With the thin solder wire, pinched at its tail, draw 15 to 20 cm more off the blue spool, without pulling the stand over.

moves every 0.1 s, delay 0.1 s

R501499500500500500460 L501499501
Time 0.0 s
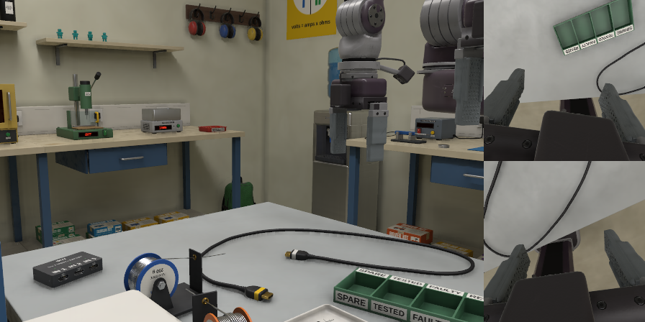C509 R550526448501600500461500592094e565402458 L569507367501600500462500593094e607394382

R495499496499499500460
R485499490497498500460
R473499482495497499480
R462499473493495499500
R456500468492494500500
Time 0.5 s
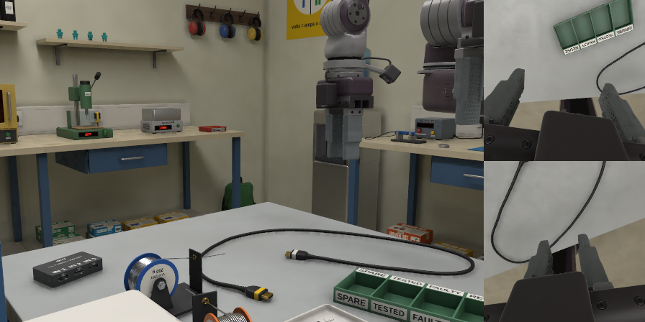C509 R541526442502600495458505591034e563403457 L569507367501600500462500592094e607394382

R455500467492494500500
R456500466492495500500
R456501466491495500500
R456503466491494500500
R456505466491494500500
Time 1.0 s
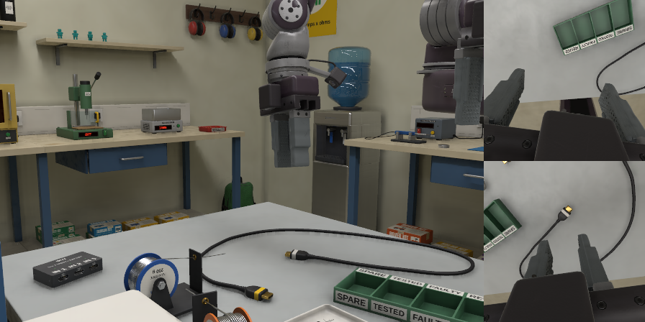C509 R517527423505598481449518584034e552413454 L569507367501600500462500592094e607394382

R457509465491495500500
R459512464492495500500
R466515467492495501500
R474518471493495501500
R484519478494496501500
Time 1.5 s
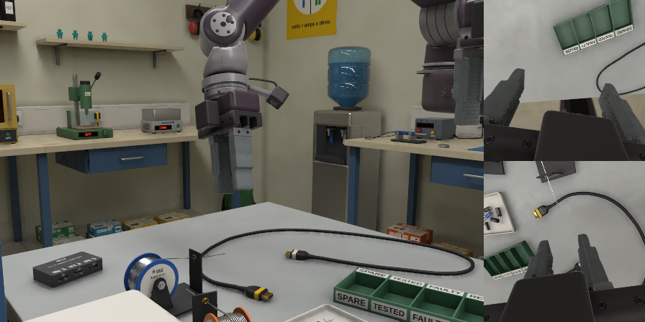C509 R496534405509595469441530575034e540434449 L569507367501600500462500592094e607394382

R493518485495498501500
R499512492497499501500
R501505497
hold
hold
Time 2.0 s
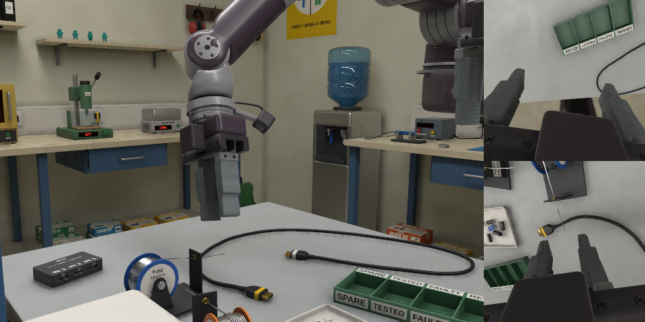C509 R493541399510593464439534571034e536446446 L569507367501600500462500592094e607394382

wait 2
R501499501
hold
R502498502
hold
R501499501
hold
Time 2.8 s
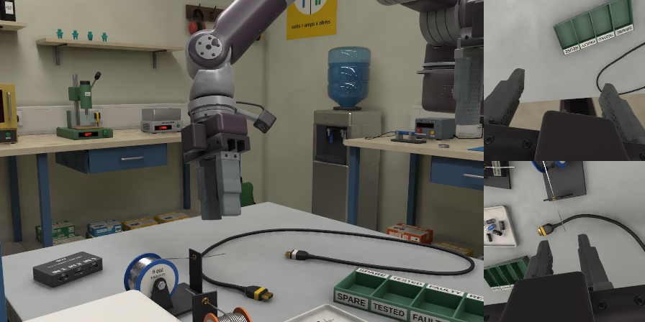C509 R493541400509593464439534571034e536445447 L569507367501600500462500592094e607394382

R501501499
R501508496
R501517493
R502523490499500500500
R502525489
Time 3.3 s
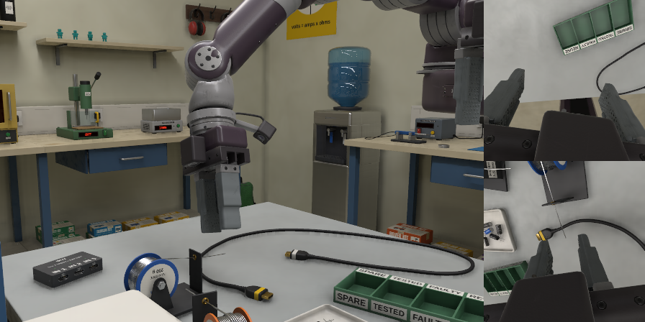C509 R493546397510593464439534571034e536450445 L569507367501600500462500592094e607394382

R502521492
R502514495
R502506497
hold
hold
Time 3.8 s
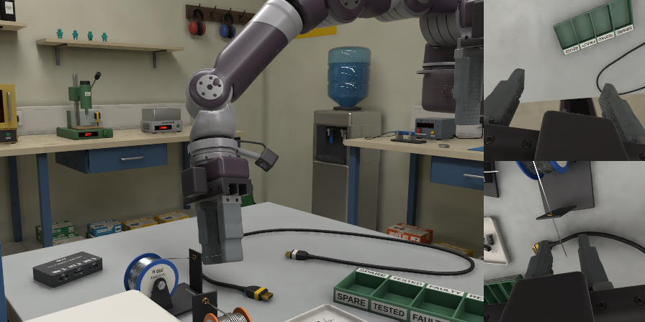C509 R493554393510593464439534571034e536460443 L569507367501600500462500592094e607394382

R501499501500500500466
R501499501
hold
hold
hold
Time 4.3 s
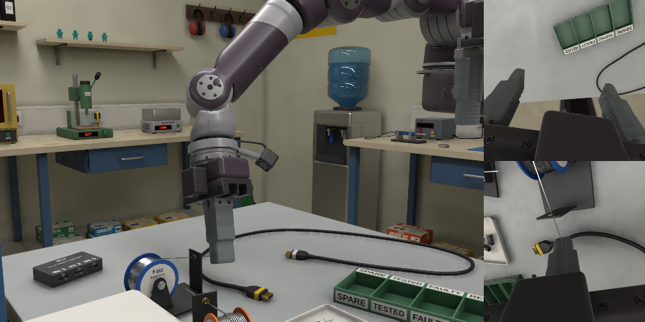C509 R494554394510593464439534571000e536460443 L569507367501600500462500592094e607394382

R502498502
R505498505
R510498508
R514497511
R518497515
R521497518
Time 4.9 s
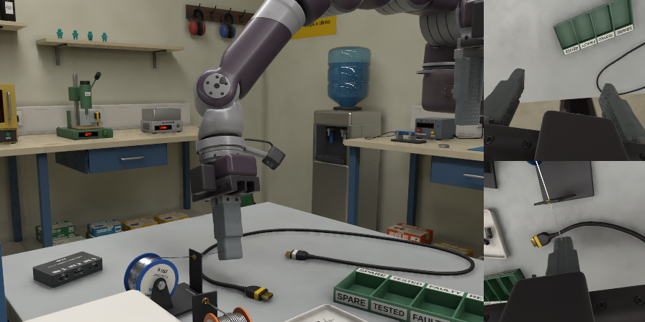C509 R497554396510593463439534571000e537454444 L569507367501600500462500592094e607394382

R523497519
R524498519
R524499519
R524499519
R523499519
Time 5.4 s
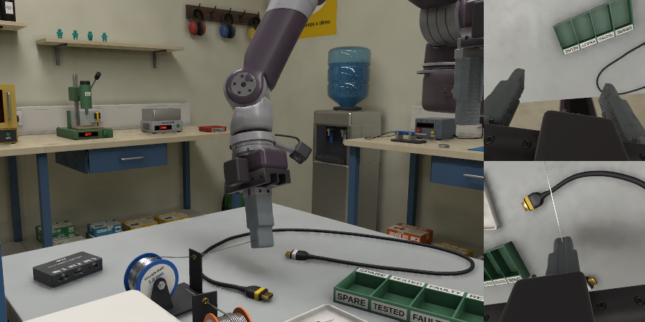C509 R508553406509593463439534571000e539443447 L569507367501600500462500592094e607394382

R523500519
R524501519
R524501519
R522501518
R519501516
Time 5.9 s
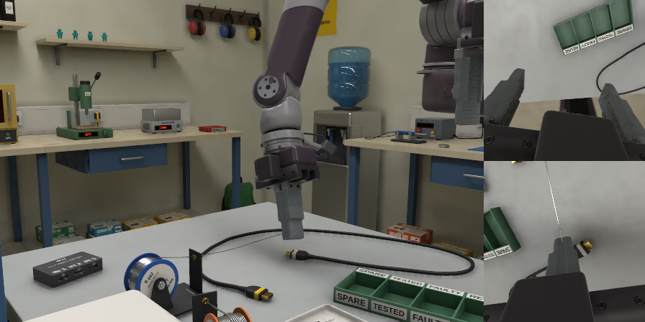C509 R521553416510593463439534571000e543438452 L569507367501600500462500592094e607394382

R515501512
R511500508
R506500505
hold
hold
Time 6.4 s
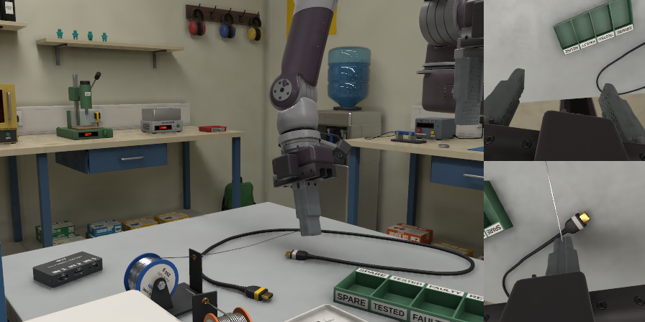C509 R527554422510593464439534571000e545436454 L569507367501600500462500592094e607394382

hold
R501499500500500500528
hold
hold
hold
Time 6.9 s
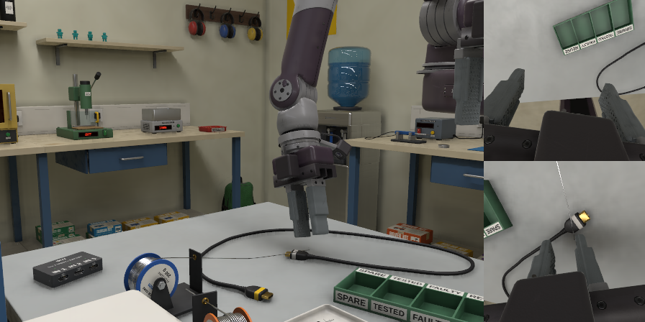C509 R527554422510593464439535571028e545436454 L569507367501600500462500592094e607394382

hold
R500494503
R500485506
R499472508
R499460509
R500459508e507464508 Le500500500
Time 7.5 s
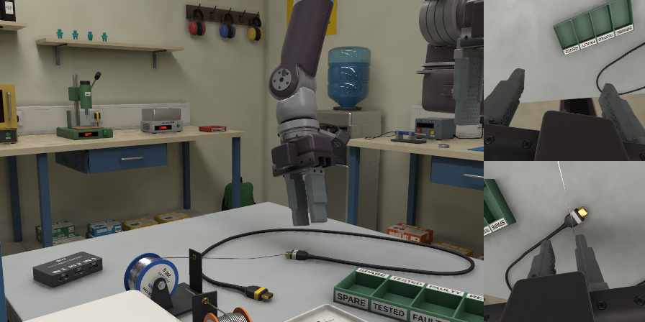C509 R527548424510593463439534571028e546430456 L569507367501600500462500592094e607394382

R501466505
R501478502
R501491500
hold
hold
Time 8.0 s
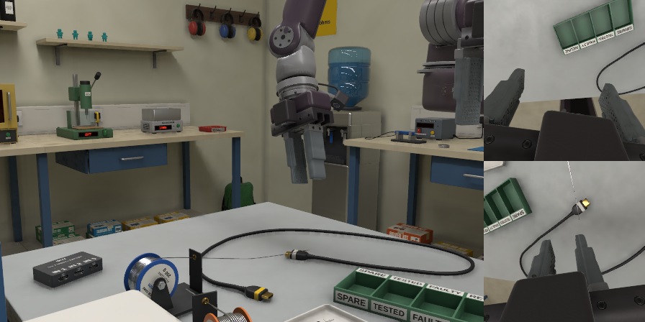C509 R526533426510593464439534571028e550418460 L569507367501600500462500592094e607394382

hold
hold
hold
hold
hold
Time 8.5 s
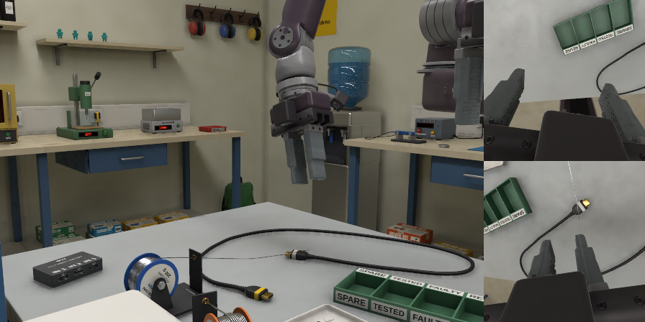C509 R526533426510593464439535571028e550418459 L569507367501600500462500592094e607394382

hold
hold
hold
hold
hold
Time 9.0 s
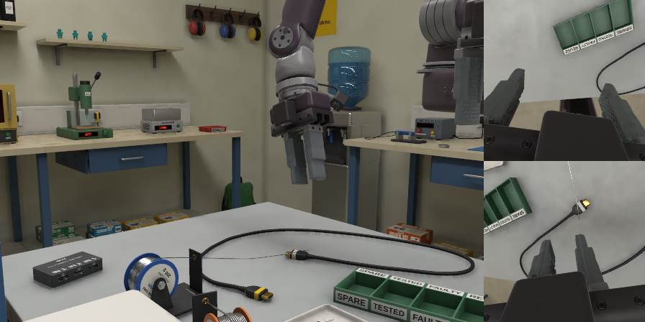C509 R526533426510593464439535571028e550418459 L569507367501600500462500592094e607394382

done
